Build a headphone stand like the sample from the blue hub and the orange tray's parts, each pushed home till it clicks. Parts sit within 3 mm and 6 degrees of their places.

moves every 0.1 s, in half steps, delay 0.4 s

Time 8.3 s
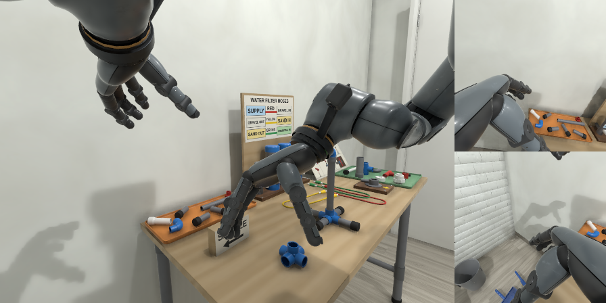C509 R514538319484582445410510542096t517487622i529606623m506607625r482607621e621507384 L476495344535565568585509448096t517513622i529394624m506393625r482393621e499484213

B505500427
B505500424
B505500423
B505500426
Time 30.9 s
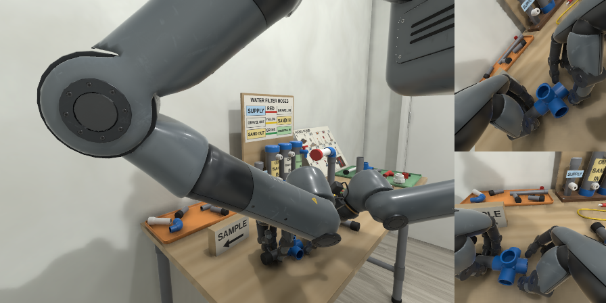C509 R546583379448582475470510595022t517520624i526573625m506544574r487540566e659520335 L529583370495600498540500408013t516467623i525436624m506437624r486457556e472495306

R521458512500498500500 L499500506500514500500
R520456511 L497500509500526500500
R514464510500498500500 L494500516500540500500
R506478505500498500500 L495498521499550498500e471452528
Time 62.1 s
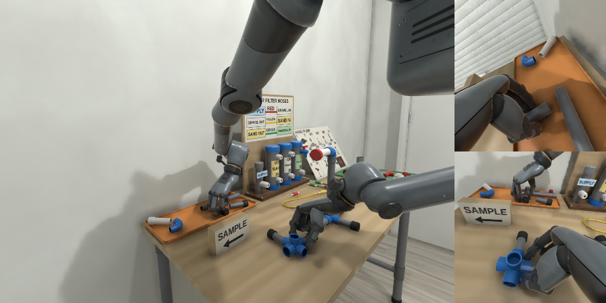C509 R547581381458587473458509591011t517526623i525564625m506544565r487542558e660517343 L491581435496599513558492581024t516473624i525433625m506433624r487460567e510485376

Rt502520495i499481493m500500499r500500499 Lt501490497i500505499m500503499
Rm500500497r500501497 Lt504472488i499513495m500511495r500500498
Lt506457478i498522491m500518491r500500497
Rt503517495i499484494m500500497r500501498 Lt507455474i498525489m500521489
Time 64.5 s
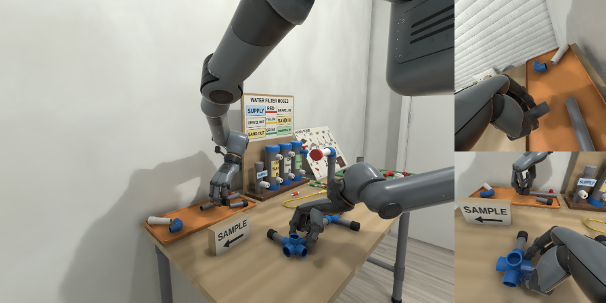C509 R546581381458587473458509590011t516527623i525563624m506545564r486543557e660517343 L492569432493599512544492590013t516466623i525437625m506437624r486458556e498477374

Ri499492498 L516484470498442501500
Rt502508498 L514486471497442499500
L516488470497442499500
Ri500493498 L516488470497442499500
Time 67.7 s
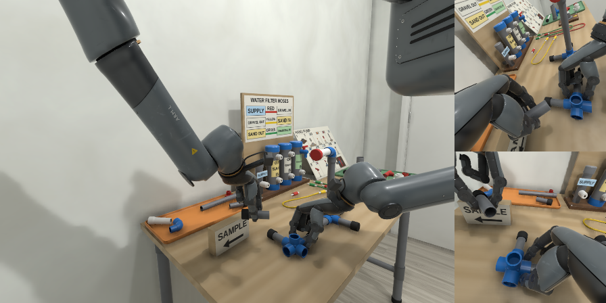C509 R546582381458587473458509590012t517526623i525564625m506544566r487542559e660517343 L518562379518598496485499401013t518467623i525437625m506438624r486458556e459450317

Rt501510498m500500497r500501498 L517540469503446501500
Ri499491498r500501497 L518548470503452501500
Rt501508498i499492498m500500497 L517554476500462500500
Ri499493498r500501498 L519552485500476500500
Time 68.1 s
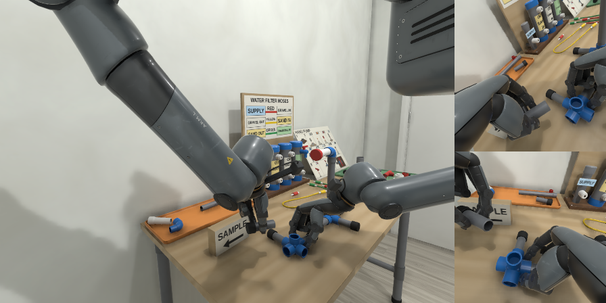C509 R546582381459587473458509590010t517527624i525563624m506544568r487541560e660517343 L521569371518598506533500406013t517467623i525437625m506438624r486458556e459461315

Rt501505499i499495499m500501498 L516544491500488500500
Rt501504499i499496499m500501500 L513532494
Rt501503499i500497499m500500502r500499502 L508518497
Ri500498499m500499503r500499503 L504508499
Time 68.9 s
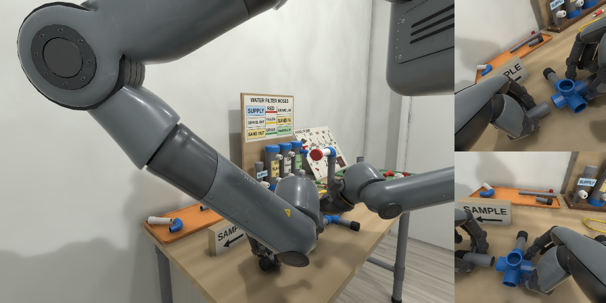C509 R546582381459587473458509590012t517526623i525564625m506544566r487542559e660517343 L526583366516598511555500417013t517467623i525437625m506438624r486458556e465484311

Rt502516496m500500497r500501498 L502500503499500503500
Rt502513497i499487496m500500497r500501497 L505500504498502504500
Rt502510498i499490497m500500497 L509498506496502505500e503506515
Rt502508498i500492498r500501498 L510498508496502505500
Rt501507499i499494499m500501498 L511498509
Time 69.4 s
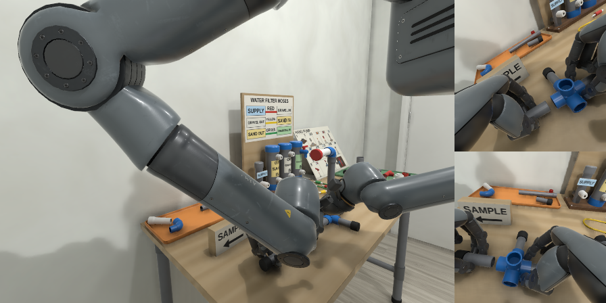C509 R546582381459587473458509591010t516527623i525563625m506544567r487541560e660517343 L526583366515598510555500417013t517467623i525437625m506438624r486458556e466484311

Rt501505499i499495499m500501500 L512500506
Rt501504499i500496499m500500501r500499501 L513500508502500499500
Rt501503499i500497499m500499503r500499502 L511500509502500496500
Ri500498499m500499504r500499503 L508502509504500495500
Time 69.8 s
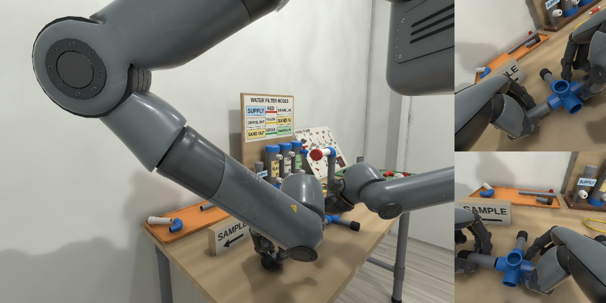C509 R546582381459587473458509590011t517526623i525563625m506545564r486543557e660517343 L528583367512599508554500416013t517467623i525437625m506438624r486458556e466486314

Rt501503500m500499504r500499503 L505502504
Rt501505499i500496499m500500503r500499503
Rt501509499i499492498m500500501r500500501
Rt501512498i499489497m500501498r500501499
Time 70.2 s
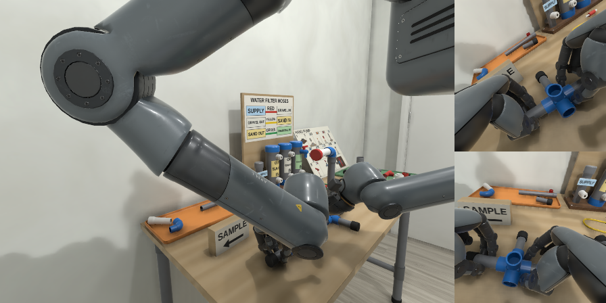C509 R546582381459587473458509591012t517526623i525564625m506544566r487542559e660517343 L530583369515598510554500416013t517467623i525437625m506438624r486458556e467488314

Rt501511498m500500497r500501497
Rt501508498i499493498m500500497 L501500502
Rt501506499i499495499m500500497 L506500505
Rt501504499i500496499m500500499 L511500509
Rt501503499i500497499m500500501r500500501 L515500511
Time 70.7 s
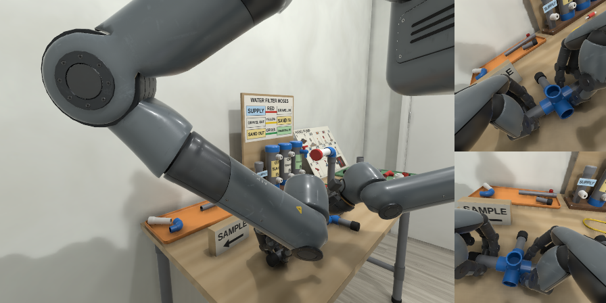C509 R546582381459587473458509591010t517527624i525563625m506544567r487542560e660517343 L531583369515598510554501416013t517467623i525437625m506438624r486458556e467488314

Rm500500503r500499502 L520500515
R498502497498498501500t501503500i500498500m500500504r500499503 L523500516
Rt502506499i500495499r500499503 L523500516
Rt502510498i499492498m500500501r500500501 L519500514
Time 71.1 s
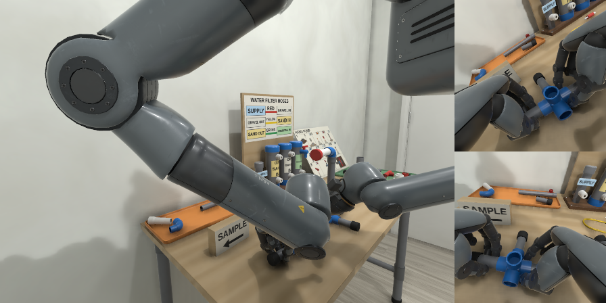C509 R547582381459587473459509591011t516526623i525564625m506544565r487542558e660517343 L532583370514598510554501416013t516467623i525437625m506437624r486458556e468489315

Rm500500497r500501498 L514500510t509455474i498524490
Rt502507498i499493498 L508500504
Rt502506499i499494499m500500497 L499500498
Rt502505499i499495499 L490500492
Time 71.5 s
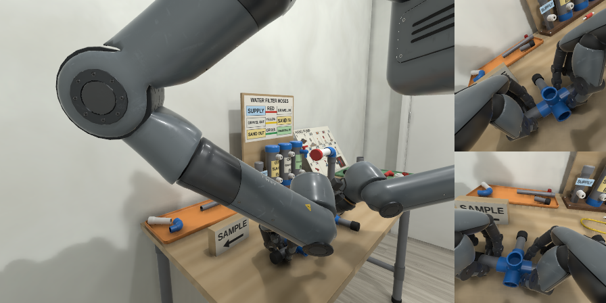C509 R548582382459587473459509591011t516526623i525564625m506544569r487541561e661516343 L534583372513599510555501416013t514467623i525438624m506438623r486458556e470492315

Rt502507499 L485500489501502497500
Rt501506499m500500501 L485500489
Rt501505499i500497499r500500501 L488500489
Rt500504499i500498499m500500502r500500502
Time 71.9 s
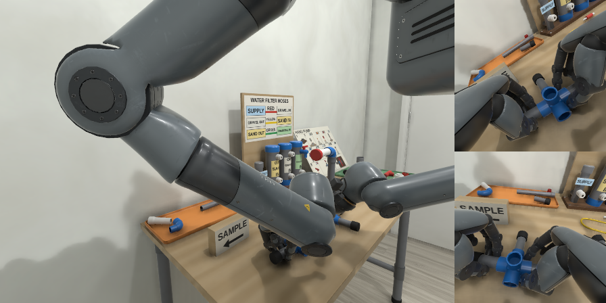C509 R548582381459587473459509591011t517526623i525563625m506544565r487542558e660517343 L533583371514598510555501416013t514467623i525437625m506437624r486458556e469490315

R502500503t500503500m500500503r500499503
Rt500505499m500500503r500499503
Rt500508499i500494499r500500501
Rt500506499i500496499m500500499
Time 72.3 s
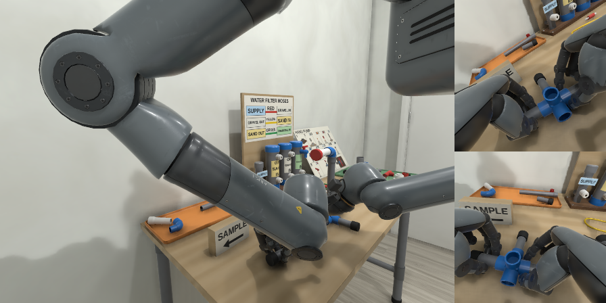C509 R546582380459587472458509590012t518525624i525564625m506544567r487542560e660517343 L531583369515598510554500416013t515467623i525437625m506437624r486458556e467488313

Rt500501500i500499500r500500499
Rt500499500i500501500 L500502500
Rt500498500i500502500 L503502501
R502498503t500498500i500503500 L504500502
R505490504t500497500i500504500 L504500502
R509478506t500495500i501507500m500500502r500500502 L504500502500502500500
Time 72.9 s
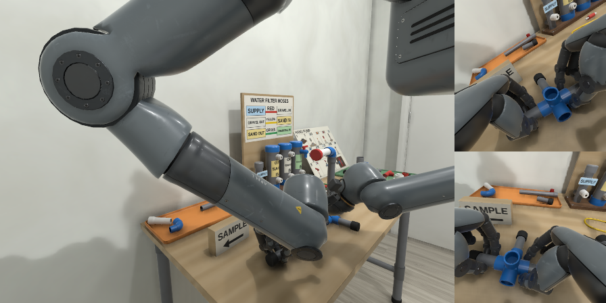C509 R546582380459587472458509590013t518524624i525564625m506544568r487541561e660517343 L531583369515598510554500416013t515467623i525437625m506437624r486458556e468488313

R515466507500504500500m500500504r500500504 L502500503500504500500
R519458506500506500500t499499500m500500505r500499505 L499500506500512500500
R521456505500510500500m500500505 L494500509500524500500e487474516
R518460502500512500500r500500502 L491500516500538500500
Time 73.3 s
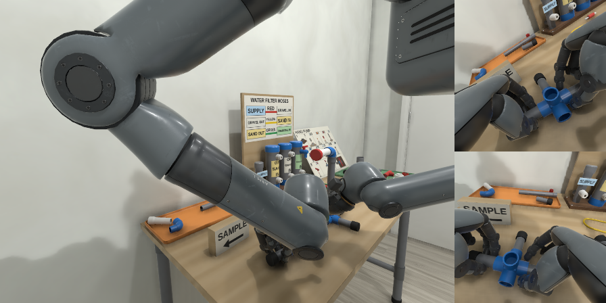C509 R547580381459587472458509590017t518521624i525567625m506544568r487541560e661516344 L531583370515598510554500416013t514467623i525437625m506437624r486458556e468489313

R512470499500512500500r500500501 L492498523500550500500
R506484498500510500500r500500501 L492498527500560500500
R503494498 L495498528499566498500
L498498528499566498500
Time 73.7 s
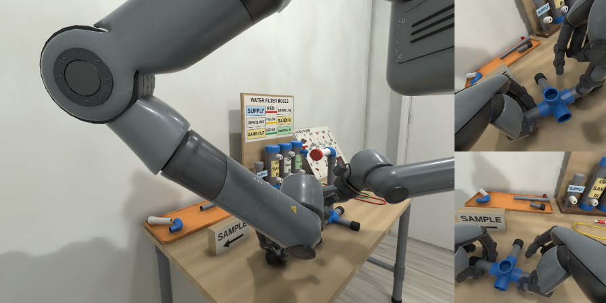C509 R552571383457587475463509593022t517519624i526572625m506544574r487540565e666515342 L531583371516598508542501409013t514467623i525438625m506437624r486458556e465484316

R500500500 L502498530500566500500e496474529
L507498531500566500500
L509498530500566500500
L511498526499566498500
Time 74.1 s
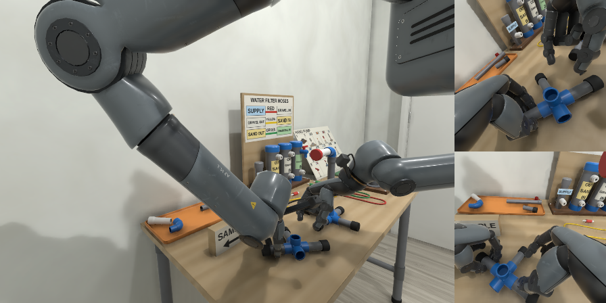C509 R553568382456587477469509595022t517520624i526572625m506544574r487540566e667516340 L530583376518598500498500400013t514467623i525438625m506437624r486458556e463475321

L513500525497566499500
L515502521498562501500
L519500521500558500500
L519500516500548500500
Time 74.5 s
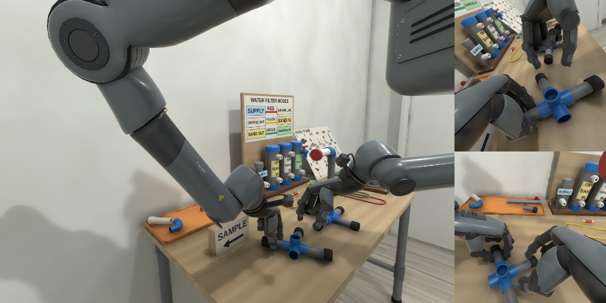C509 R553568383456587477469509595022t517520624i526572625m506544574r487540566e667515340 L531583383516598492451501413013t514467623i525438625m506437624r486458556e463476324

L514502512500534500500
L507502507500520500500
L504502502500510500500
hold
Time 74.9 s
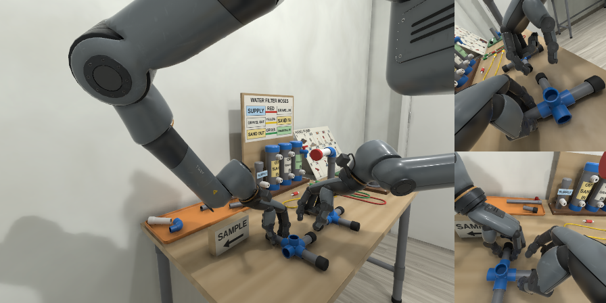C509 R553568382456587477469509595022t517520624i526572625m506544574r487540566e667515340 L534583387510598485418500443013t513467623i525438624m506437624r486458556e467482330

L500502500
hold
Rt500502499i500499500 Lt506471488i499515495m500514494
Lt501495499i500503499m500503499
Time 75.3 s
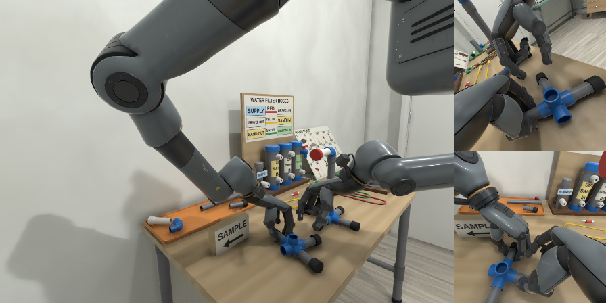C509 R553568382456587477469509595022t517520624i526572625m506544574r487540566e667515340 L536583388508598484411500455013t513467623i525438624m506437624r486458556e468483332

Lt500501500i500499500m500499500
Lt500501500i500499500m500499500
Lt500501500i500498500m500498500
Lt500502500i500498500m500498500
Lt501509500i501493500m500492500r500501503
Lt503510500i501492500m500489501r500501505
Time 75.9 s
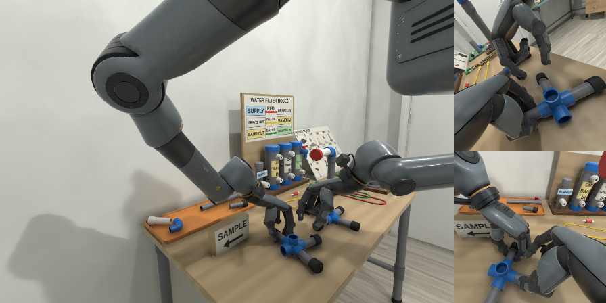C509 R553568382456587477469509595019t517522623i526571625m506544574r487540566e667515340 L536583388508598484410500455017t513469623i525436625m506435624r486458556e468483332

Lt503507500i500495500m500488501r500501505
Lt502502500m500491501r500501506
Lm500493501r500501505
Lr500501504
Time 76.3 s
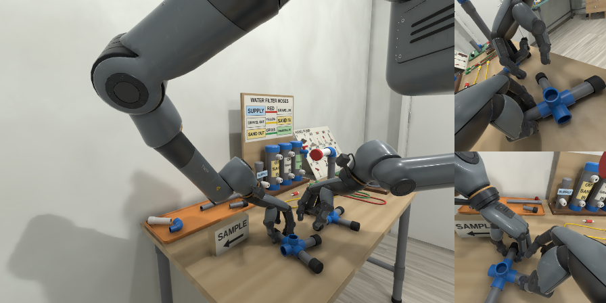C509 R553568382456587477469509595019t517522623i526571625m506544574r487540566e667515340 L536583388508598484411500455027t514475623i525432625m506431624r487458558e468483332

L500500500m500497501
L500496500m500498501r500500501
L499488503500498500500m500499501r500500501
L496472512500496500500m500503500
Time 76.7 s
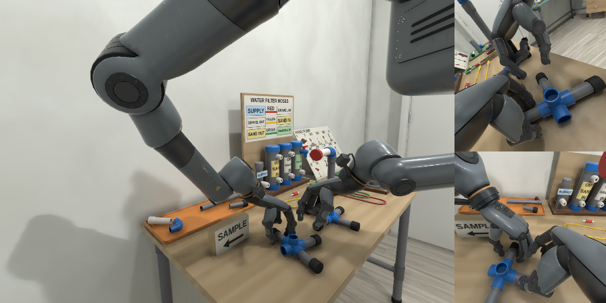C509 R553568382456587477469509595019t517522623i526571625m506544574r487540566e667515340 L536583388508598484411500455037t516479623i526428625m506422624r487460565e468483332

L490458524498488501500m500506500
L481450543499476503500m500507500
L473450560499464506500
L468456576500452507500
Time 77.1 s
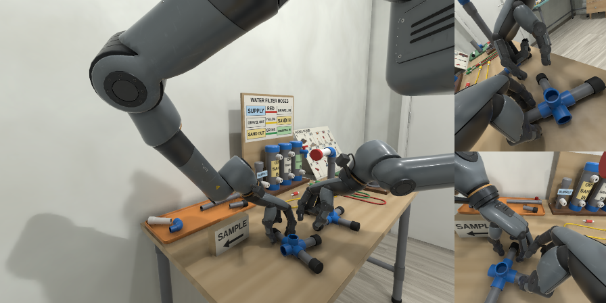C509 R553568382456587477469509595019t517522623i526571625m506544574r487540566e667515340 L535581388509598484411500454038t516479623i526428625m506420625r487460566e467481332

R499504498500502500500 L463466587500444507500
R497516495500506500500 L462474589498442508500
R494522492500510500500 L467480579498448508500
R495518493 L479488554501466504500
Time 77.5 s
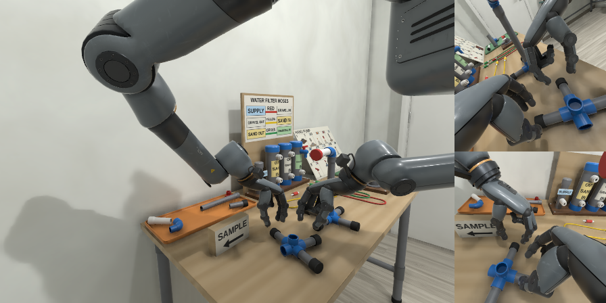C509 R553568382456587477469509595019t517522623i526571625m506544574r487540566e667515340 L531571399509599485423497436034t516479623i526428625m506427625r487460567e465471336

R497512495 L491496526501482502500
R497510495500502500500 L506500513499490498500e514476534
R495510496 L506500515497490499500e526448558
R496510498500502500500 L488498521501488504500e531438562
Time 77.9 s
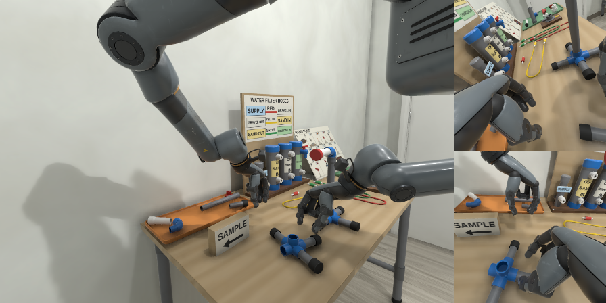C509 R552571381455587479473509596019t517522623i526571625m506544574r487540566e665518337 L523566417508599489454493412034t516479623i526428625m506428625r487460567e467462346

R499510498e495504493 L480498521501486504500e528450547
R498508497500502500500e494500499 L484498519499488503500
R495508496 L489500515499488503500
R495510496500502500500 L491500516499488503500
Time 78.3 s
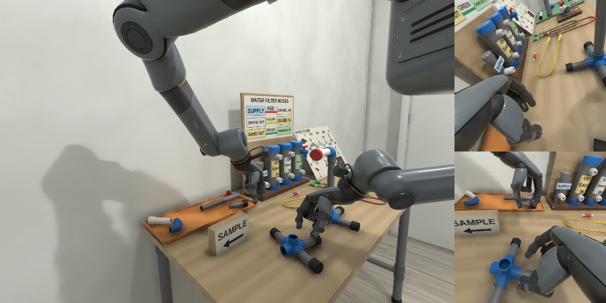C509 R551574381454587480474509596019t517522623i526571625m506544574r487540566e663519335 L523566421509599489462493408034t516479623i526428625m506428625r487460567e472453356

R496512498 L492500523499486503500
R496512498 L487502531501480504500
R493512497 L483504539501476504500
R492514496 L482504544499474506500
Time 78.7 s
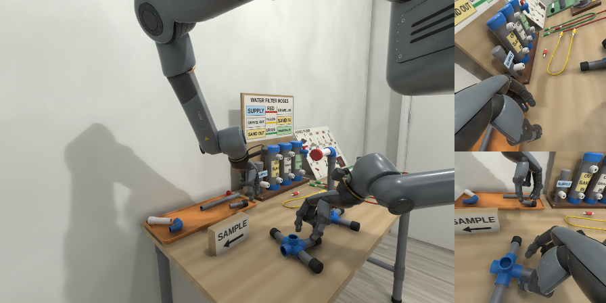C509 R550575380454587480475509597019t517522623i526571625m506544574r487540566e662519335 L520565425508599490472492404034t516479623i526428625m506428625r487460567e477448363

R492514496 L482504544499472506500e536494531
R491510497 L478504549502468506500e525508522
R491508497 L474510550500464507500e528512522
R492506496 L475512549500466507500e532514524
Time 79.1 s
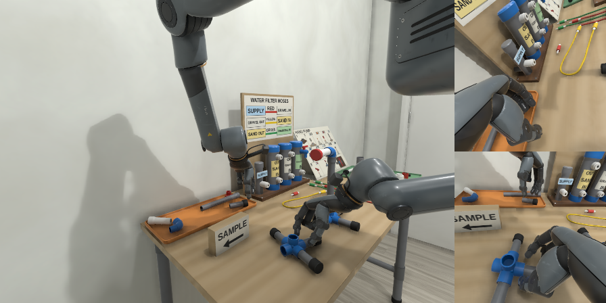C509 R549578380454587480476509597019t517522623i526571625m506544574r487540566e660520334 L517566432507599490487491401034t516479623i526428625m506428625r487460567e486443371

R495504496 L482510537499474506500e529510521
R496500498 L492508523501482504500e518508512
L498504511
hold
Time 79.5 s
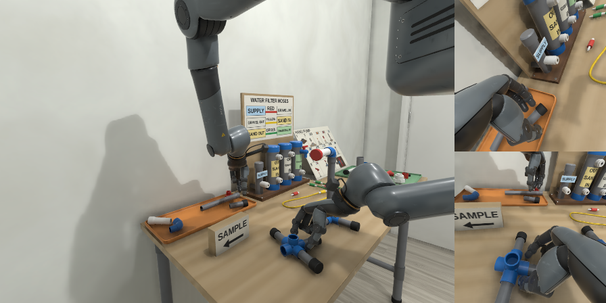C509 R547581379454587481476509597019t517522623i526571625m506544574r487540566e658521333 L512567444505600492512491401034t516479623i526428625m506428625r487460567e492445376

hold
L499500498500500500500
Rt500503500i500496500 L499504498
L501510497503500501500
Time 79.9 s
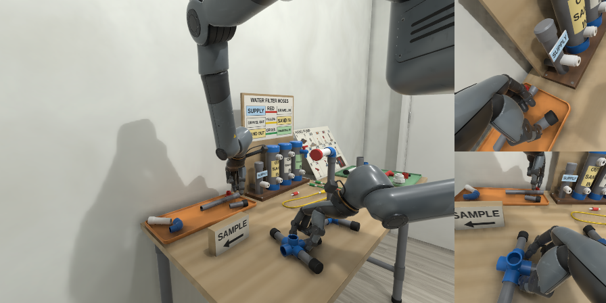C509 R546581379454587480476509597019t517522623i526571625m506544574r487540566e657521333 L510568448504600492523491403034t516479623i526428625m506428625r487460567e495447378

Rt500503500i499496500e500502500 L499518496507498503500e481528486
Rt500503500i500496500 L497526495509498503500e471544479
L495536493510498500500e471554476
Rt500503500 L495538493508498502500e478558479
